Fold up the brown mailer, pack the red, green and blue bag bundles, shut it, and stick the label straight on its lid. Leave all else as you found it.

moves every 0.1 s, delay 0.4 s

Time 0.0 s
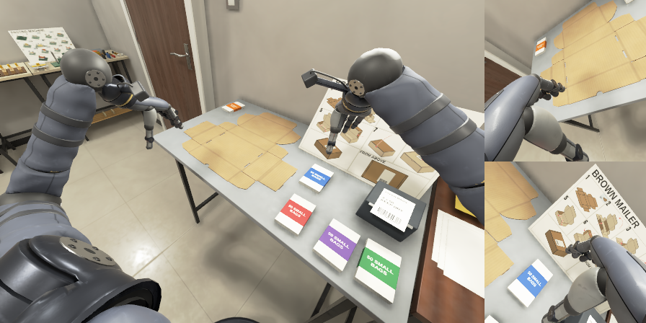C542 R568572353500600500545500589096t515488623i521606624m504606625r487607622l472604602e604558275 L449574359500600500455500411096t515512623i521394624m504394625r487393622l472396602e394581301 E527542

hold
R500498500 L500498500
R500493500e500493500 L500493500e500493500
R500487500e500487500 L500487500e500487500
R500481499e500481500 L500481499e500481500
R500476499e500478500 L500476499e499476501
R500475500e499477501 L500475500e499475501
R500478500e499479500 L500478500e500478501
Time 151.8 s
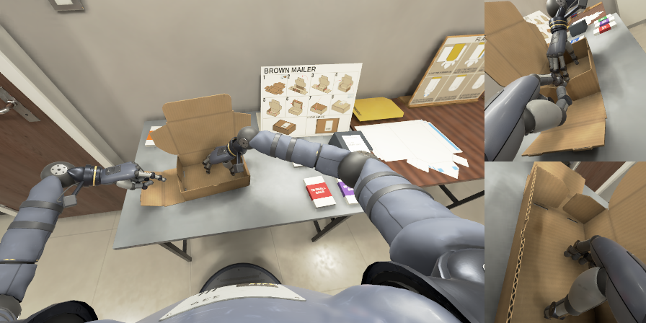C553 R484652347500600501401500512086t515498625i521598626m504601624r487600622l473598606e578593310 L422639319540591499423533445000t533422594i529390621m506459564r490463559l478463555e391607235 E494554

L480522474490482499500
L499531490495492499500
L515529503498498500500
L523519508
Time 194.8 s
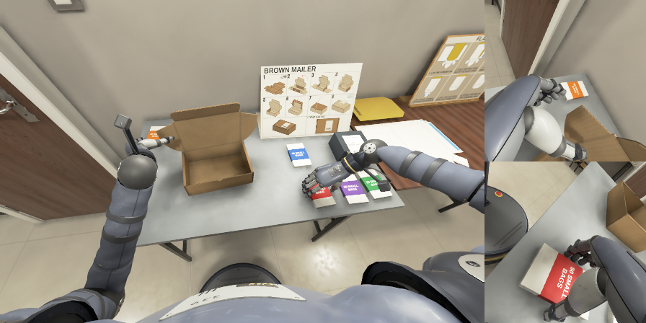C554 R578652325500600500402500480085t515497625i521596625m504597625r487597622l472596607e636572270 L438605345524547585596476487088t515505624i521401626m504402625r488401622l472403606e427628243 E494554

Rt500503500i500495500m500495500r500496500l500495500
Rt500498500i500499500m500495500r500496500l500495500
Rt500501500i500499500m500499500r500493500l500498500
Rt500508501i500497501
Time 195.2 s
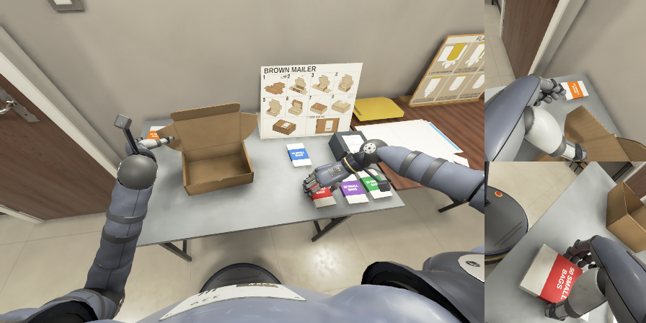C554 R578652325500600500402500480075t515501625i521590625m504590625r487592622l472590609e636572270 L438605345524547585596476487088t515505624i521401626m504402625r488401622l472403606e427628243 E494554

Rt500515501i500493501m500499500
Rt500516501i500493500m500497500r500498500
R500498500t500514500
R500491500i500493500
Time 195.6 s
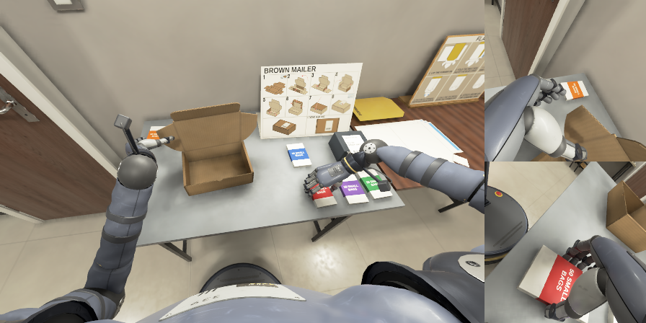C554 R578652325500600500402500480073t515500625i521588625m504587625r487586622l472585609e636572270 L438605345524547585596476487088t515505624i521401626m504402625r488401622l472403606e427628243 E494554

R498483500i500492500m500497500r500497500l500499500
R488479502500503500500t499512500i500491500m500496500e502491501
R477479505500505500500m500495499l500498500e499494506
R465480508500509500500
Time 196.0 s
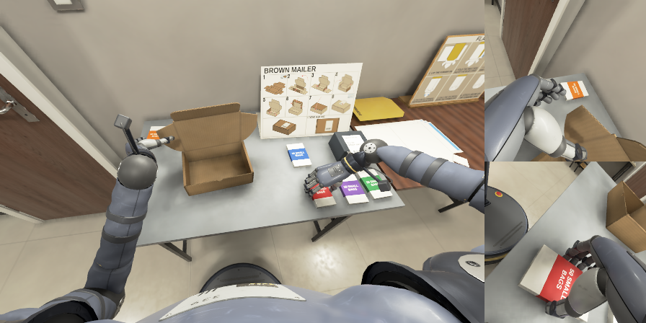C554 R578652325500600500402500480068t516504625i521586626m504587625r487586622l472585609e636572270 L438605345524547585596476487088t515505624i521401626m504402625r488401622l472403606e427628243 E494554

R455482510500512500500t500512499i500492499r501497499
R451482511500516500500
R451482511500519500500
R451483511500521500500t500513500m500497500r500497500l500499500
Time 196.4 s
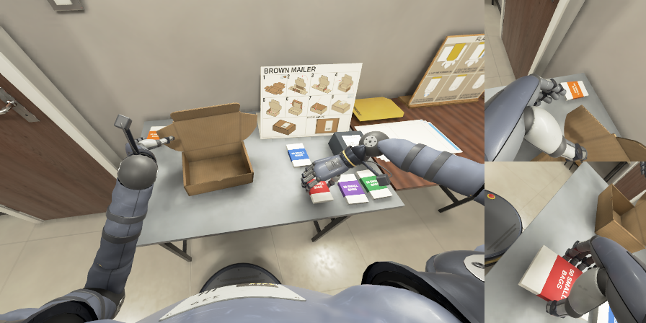C554 R572643326500600500401500485065t515505625i521585626m504585625r487585622l472583609e636570271 L438605345524547585596476487088t515505624i521401626m504402625r488401622l472403606e427628243 E494554

R450484511500523501500
R450486511500525501500
R450488511500527500500
R450490511500528500500
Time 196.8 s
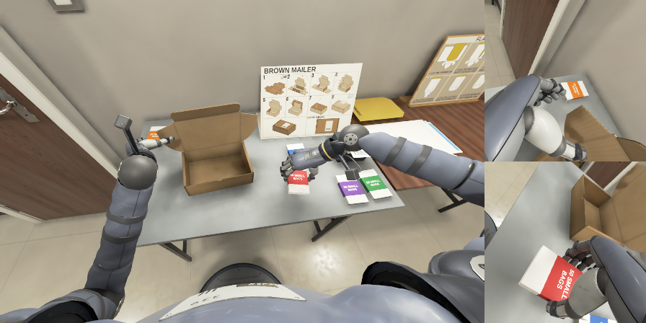C554 R551636331500600500400500509064t515505624i521584625m504584625r488584621l472583609e632572277 L438606345524547585596476487088t515505624i521401626m504402625r488401622l472403606e427628243 E494554

R449491512500529500500 L500500500500500499500
R449493512500529500500e455523532
R448496512501529500500e447523531
R448499512501528500500
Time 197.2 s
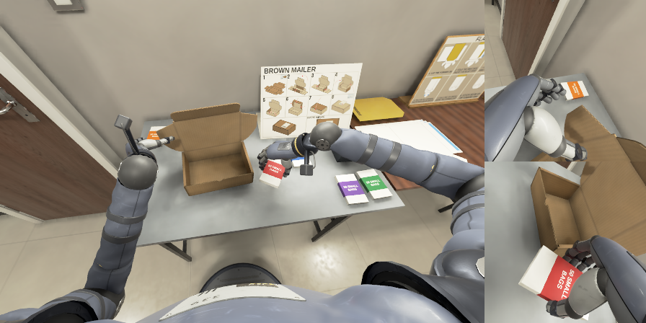C554 R530631335500600500410500544064t515506625i521584625m504584625r488584621l472582609e624578287 L438605345524547585596476487088t515505624i521401626m504402625r488401622l472403606e427628243 E494554

R448501512500527500500
R449504511500525500500
R450507511500522500500
R457513509500518500500
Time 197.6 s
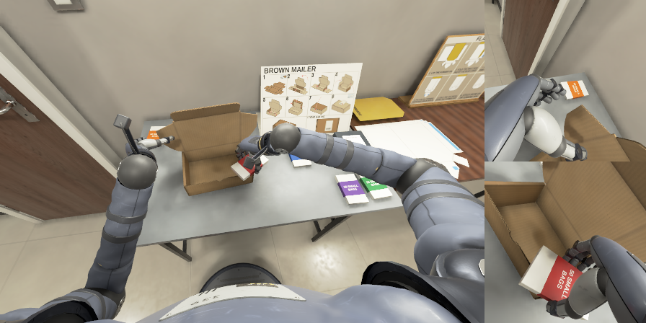C554 R508628340500600500436500577064t515506625i521584625m504584625r488584621l472582609e605587300 L438605345524547585596475487088t515505624i521401626m504402625r488401622l472403606e427628243 E494554

R466521507501514500500e456508502
R481529504501508500500
R494534502
R501535500
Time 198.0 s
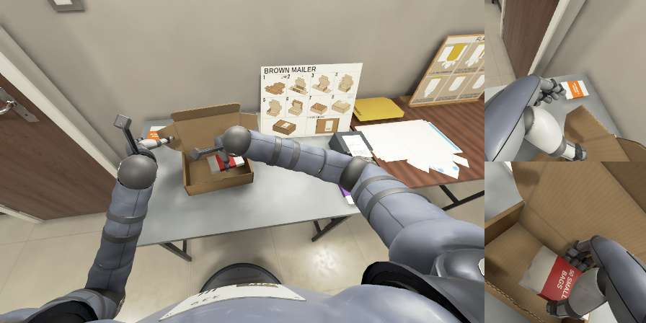C554 R487630345499600499466500594064t515506625i521584625m504584625r488584621l472582609e578595308 L438605345524547585596475487088t515505624i521401626m504402625r488401622l472403606e427628243 E494554

R502532499500500500500
R501523500
R500514500
R500506499
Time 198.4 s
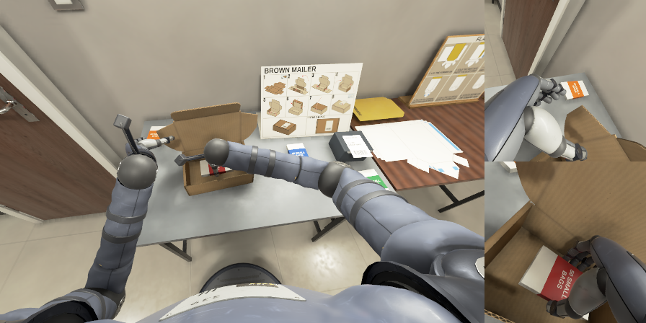C554 R480642346500600500475500597064t515506625i521584625m504584625r488584621l472582609e566599307 L438605345524547585596475487088t515505624i521401626m504402625r488401622l472403606e427628243 E494554

hold
hold
R500500500t500509500i500495500m500498500
Rt500503500i500498500m500499500r500499500
